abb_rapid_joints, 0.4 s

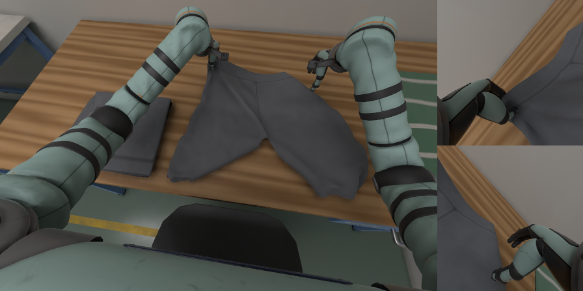R joints 47 30 -14 102 62 -116 69, 591 -205 897, 0 0 -100, 100 -2 0, 57, tips 12 5 105, 18 74 105, 3 74 106. L joints 59 24 -27 83 55 -98 62, 640 105 870, 0 0 -100, -99 13 0, 0, tips 13 -36 102, 15 -50 105, 3 -48 104. Torso joints 204. Base. Head 8 55. Camera 152 9 1302, 41 8 -91, 14 -99 -3
T_ROB_R: MoveAbsJ [47.5,30.1,-13.8,101.9,61.6,-115.8,69.4], vmax, fine, tool0;
T_ROB_R: g_MoveTo 56.9;
T_ROB_R: Set_thumb [12.3,4.5,104.7];
T_ROB_R: Set_index [18.1,74.3,105.5];
T_ROB_R: Set_middle [3.4,73.7,105.5];
T_ROB_L: MoveAbsJ [59.0,23.7,-27.3,82.8,54.7,-98.1,61.9], vmax, fine, tool0;
T_ROB_L: g_MoveTo 0.0;
T_ROB_L: Set_thumb [13.2,-36.5,102.2];
T_ROB_L: Set_index [14.7,-49.7,104.7];
T_ROB_L: Set_middle [3.1,-47.6,103.8];
Set_torso [203.5];
Set_base [0.0,0.0,0.0];
Set_head [8.0,55.1];

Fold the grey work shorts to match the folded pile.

T_ROB_R: Set_thumb [12.3,5.0,104.6];
T_ROB_R: Set_index [18.1,73.6,105.4];
T_ROB_R: Set_middle [3.4,73.9,105.6];
T_ROB_L: MoveAbsJ [58.4,25.0,-26.2,83.5,55.0,-99.1,62.7], vmax, fine, tool0;
T_ROB_L: Set_thumb [16.8,-60.3,89.0];
T_ROB_L: Set_index [17.0,-30.7,95.4];
T_ROB_L: Set_middle [3.8,-40.2,100.1];
Set_base [0.2,0.0,0.0];
